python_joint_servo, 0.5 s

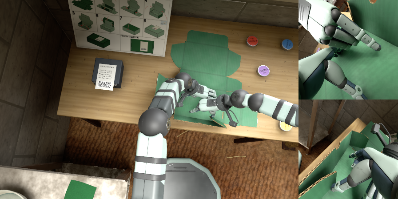R joints 107 17 35 92 -1 -24 -78, 456 -23 30, -20 4 -98, 19 98 0, 59, tips 13 -9 103, 13 87 104, 5 37 63, -8 34 56. L joints 98 -2 21 61 -20 -36 -81, 536 -14 -1, 3 0 -100, 12 99 1, 81, tips 13 31 89, 17 -110 90, 4 -112 90, -11 -111 87. Torso joints 681. Base. Camera 283 216 1040, 22 -1 -97, 1 -100 1
right.servo_j([1.862, 0.301, 0.605, 1.613, -0.009, -0.413, -1.365])
right.gripper.move(0.059)
right.move_thumb(0.013, -0.009, 0.103)
right.move_index(0.013, 0.087, 0.104)
right.move_middle(0.005, 0.037, 0.063)
right.move_ring(-0.008, 0.034, 0.056)
left.servo_j([1.712, -0.032, 0.366, 1.071, -0.346, -0.621, -1.405])
left.gripper.move(0.081)
left.move_thumb(0.013, 0.031, 0.089)
left.move_index(0.017, -0.110, 0.090)
left.move_middle(0.004, -0.112, 0.090)
left.move_ring(-0.011, -0.111, 0.087)
torso.move(0.681)
base.move(0.000, 0.000, 0.000)

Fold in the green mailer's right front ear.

right.servo_j([1.859, 0.304, 0.603, 1.607, -0.011, -0.418, -1.367])
right.gripper.move(0.056)
right.move_thumb(0.014, -0.006, 0.104)
right.move_index(0.013, 0.089, 0.104)
right.move_ring(-0.008, 0.033, 0.056)
left.servo_j([1.701, -0.073, 0.345, 1.048, -0.297, -0.630, -1.388])
left.move_middle(0.001, -0.099, 0.098)
left.move_ring(-0.011, -0.111, 0.088)
